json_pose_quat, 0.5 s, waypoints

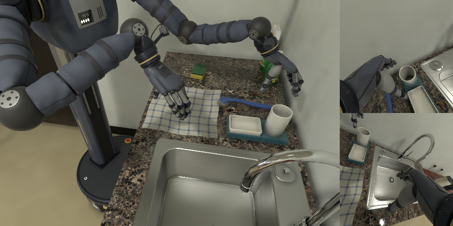R 508 -65 1138, 0 0 -100, 100 0 0, 96, tips 15 -12 123, 21 106 124, 4 106 125, -13 107 122, -28 104 102. L 742 247 1097, 14 -24 -96, -90 -43 -2, 95, tips 15 8 124, 22 -102 125, 4 -101 125, -13 -102 121, -28 -99 105. Base. Camera 806 -469 1589, -43 57 -70, 80 60 0
{"right": {"position": [0.508, -0.065, 1.138], "rotation": [0.001, -0.707, -0.707, 0.000], "gripper": 0.096, "thumb": [0.015, -0.012, 0.123], "index": [0.021, 0.106, 0.124], "middle": [0.004, 0.106, 0.125], "ring": [-0.013, 0.107, 0.122], "little": [-0.028, 0.104, 0.102]}, "left": {"position": [0.742, 0.247, 1.097], "rotation": [0.066, 0.836, -0.530, 0.126], "gripper": 0.095, "thumb": [0.015, 0.008, 0.124], "index": [0.022, -0.102, 0.125], "middle": [0.004, -0.101, 0.125], "ring": [-0.013, -0.102, 0.121], "little": [-0.028, -0.099, 0.105]}, "base": [0.000, 0.000, 0.000]}

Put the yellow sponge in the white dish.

{"right": {"position": [0.508, -0.064, 1.138], "rotation": [0.000, -0.707, -0.707, 0.000]}, "left": {"position": [0.627, 0.295, 1.112], "rotation": [0.052, 0.831, -0.547, 0.092], "thumb": [0.015, 0.009, 0.124], "index": [0.021, -0.102, 0.125], "little": [-0.028, -0.101, 0.104]}, "base": [0.000, 0.000, 0.001]}
